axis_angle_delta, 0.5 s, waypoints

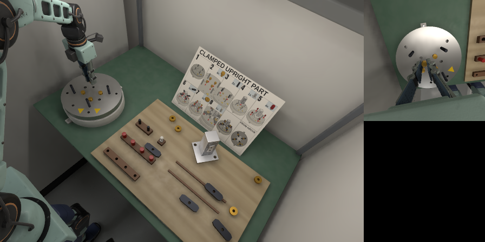R 489 354 143, 0 -1 -100, 12 -99 1, 16. Base. Camera 203 -291 821, 48 27 -83, 64 -76 12

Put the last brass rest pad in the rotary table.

position: 0.5 1.1 -2.5; rotation: 0.79 -0.61 0.04 0.6; gripper: 0.0
